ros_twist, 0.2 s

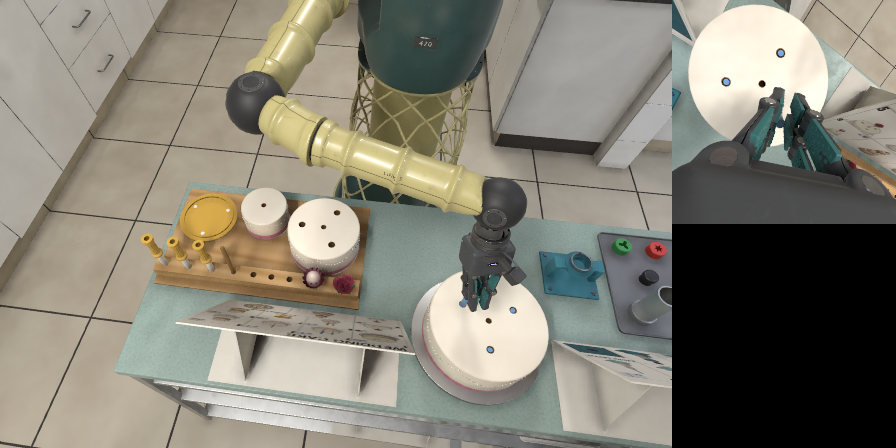R 803 162 196, 28 10 -95, 33 -94 0, 12. Camera 1182 -50 991, -53 -10 -84, -18 98 -1

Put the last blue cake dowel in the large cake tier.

twist: {linear: {x: 0.001, y: -0.002, z: -0.150}, angular: {x: 0.00, y: 0.00, z: 0.02}}
gripper: {position: 0.000}
